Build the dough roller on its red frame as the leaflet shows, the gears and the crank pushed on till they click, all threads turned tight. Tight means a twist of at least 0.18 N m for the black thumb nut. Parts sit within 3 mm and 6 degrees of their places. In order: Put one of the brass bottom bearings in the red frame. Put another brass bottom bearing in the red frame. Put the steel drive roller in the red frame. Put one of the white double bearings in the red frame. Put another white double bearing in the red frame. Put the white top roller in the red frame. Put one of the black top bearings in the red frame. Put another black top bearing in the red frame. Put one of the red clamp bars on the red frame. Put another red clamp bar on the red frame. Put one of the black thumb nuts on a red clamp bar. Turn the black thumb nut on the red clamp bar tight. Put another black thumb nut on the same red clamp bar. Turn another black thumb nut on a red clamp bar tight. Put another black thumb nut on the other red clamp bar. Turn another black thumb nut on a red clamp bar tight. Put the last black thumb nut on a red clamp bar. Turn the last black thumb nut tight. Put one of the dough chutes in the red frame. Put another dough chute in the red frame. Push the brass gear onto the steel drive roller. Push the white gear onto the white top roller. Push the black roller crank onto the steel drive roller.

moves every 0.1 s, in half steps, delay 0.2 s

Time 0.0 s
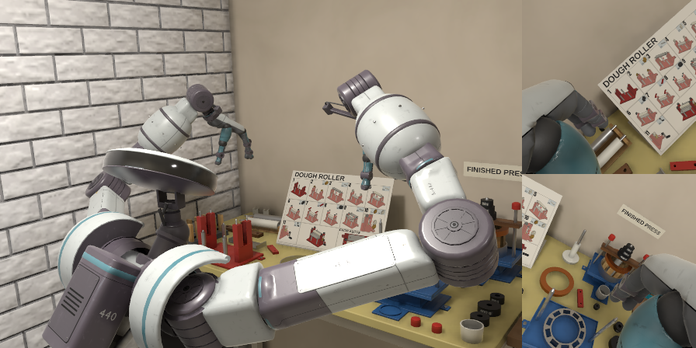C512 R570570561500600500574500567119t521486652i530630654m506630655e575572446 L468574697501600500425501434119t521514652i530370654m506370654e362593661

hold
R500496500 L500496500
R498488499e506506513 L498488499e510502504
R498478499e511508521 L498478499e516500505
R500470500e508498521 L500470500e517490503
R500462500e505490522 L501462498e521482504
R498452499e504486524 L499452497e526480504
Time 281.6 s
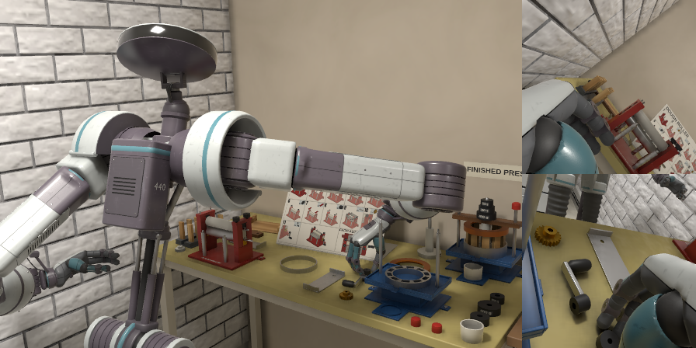C512 R574661635500600500401500489023t521535653i534580654m509577654e598571538 L365645633600505495495504400060t521482653i530402655m506402654e328607506

Rt500499500i500497500m500501500
Ri500497501
Ri500497501
Rt500501500i499500500m500499500
Rt501505499i499499499m499497499
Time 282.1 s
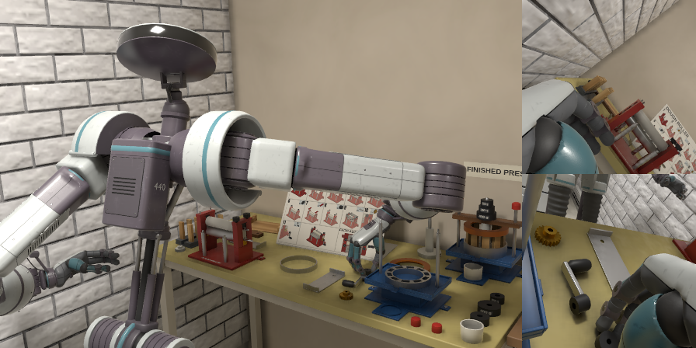C512 R574661635500600500401500489020t521535653i534576655m509576655e598571538 L365645633600505495495504400060t521482653i530402655m506402654e328607506

Rt501510498i499497498m499495498
Rt501512497i499495498m499495498
hold
hold
R500480500
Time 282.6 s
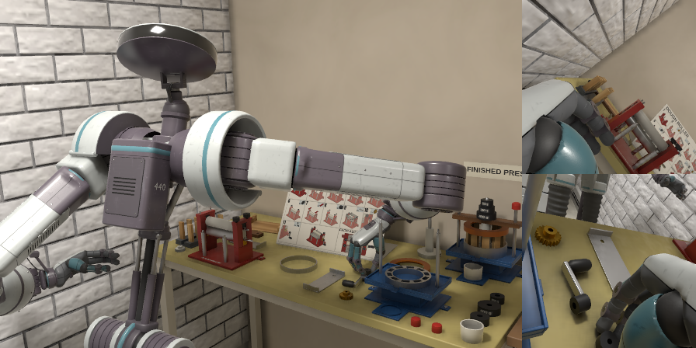C512 R574661635500600500401500489016t522538653i533575654m508574654e598571538 L365645633600505495495504400060t521482653i530402655m506402655e328607506

R500454500t500509498m500495498e504478493
R500418500500504500500e505464484
R497394501500508500500e504462479
R491380504500510500500e504462479
R479384508499512502500e503466488
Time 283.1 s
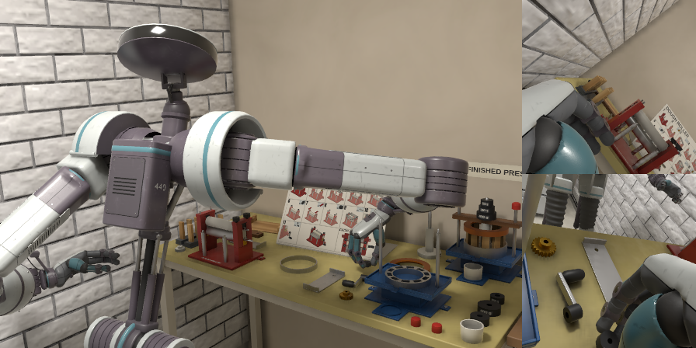C512 R574649635500600501400500491016t522538653i533575654m508574654e599564534 L366645633600505495495504400060t521482653i530402655m506402654e328607506

R457394520499512502500e503472499
R433408532499514502500e502476515
R412432540497516501500e502486527
R402446545500516500500e501490536
R393462547502516501500e501492543
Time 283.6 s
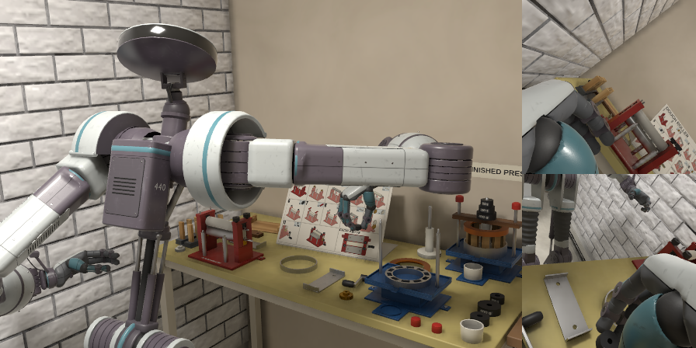C512 R562620640500600500400500503016t522538653i533575654m508574654e600557535 L366645632600505495495504400060t521482653i530402655m506402654e328607506

R391472547501518503500t499509497e501494552
R390482549501518503500e499498558
R388488551502520501500e495498565
R386496552502520501500e492500573
R386498552502520501500e490498576
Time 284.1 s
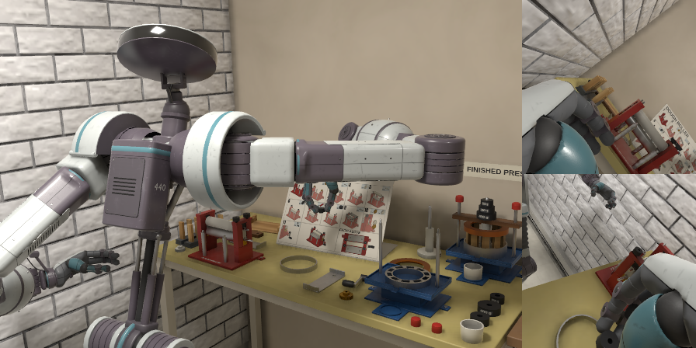C512 R533611652501600499402501520016t521538652i533575654m508574654e599555550 L366645632600505495495504400060t521482653i530402655m506402654e328607506

R386502552502518501500e487498581
R386500552503518502500e482494586
R387504550502520504500e477494590
R387502550502520501500e473492594
R386500552502518501500e464490600
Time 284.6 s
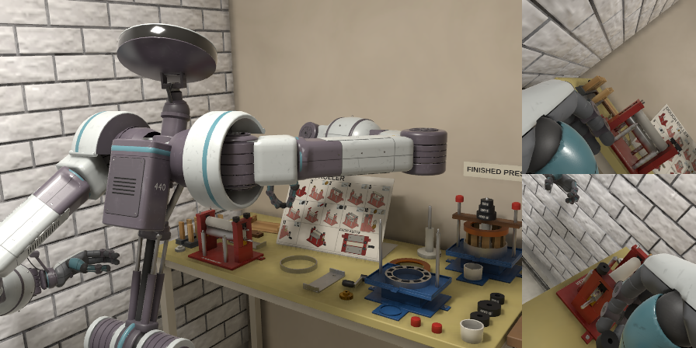C512 R502611666500600499407501537016t521538652i533575654m508574654e595553573 L365645633600505495495504400060t521482653i530402655m506402654e328607506

R385502553503518502500e458488601
R386504552503518502500e451490602
R386502552502516501500e443490603
R387500553502514501500t499509498i500496499e436490604
R386502552502514501500e431492601
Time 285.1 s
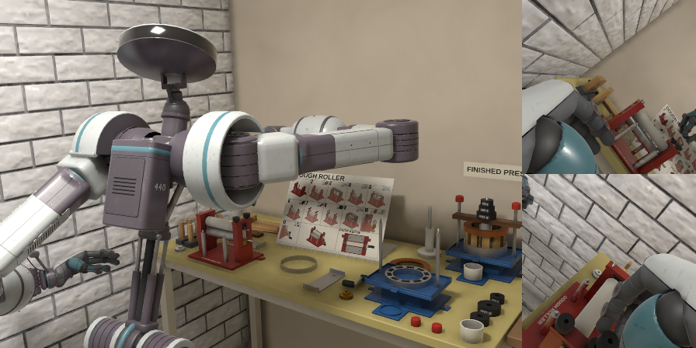C512 R472611679500600498415501552016t521538652i533575654m508574654e583550602 L365645633600505495495504400060t521482653i530402655m506402655e328607506

R386502552502514501500e423496598
R387502550504512500500e419496593
R396514546504510500500e422506581
R412522540502508501500e428514566
R446528526e454516540
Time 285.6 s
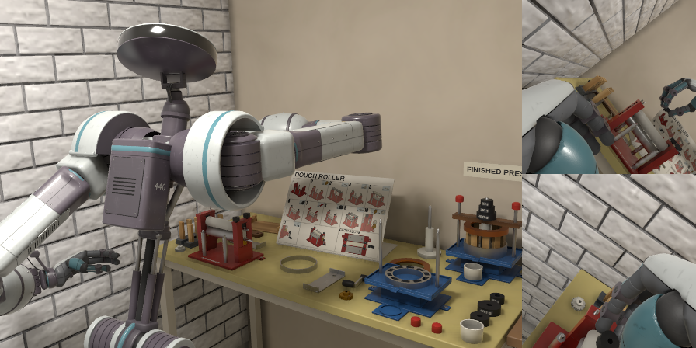C512 R441611693500600498422501562015t520538652i534575654m508574654e562548627 L365645633600505495495504400060t521482653i530402655m506402655e328607506

R479534511
R498522503
Rt499505499i499499500m500497499
hold
Rt499506499
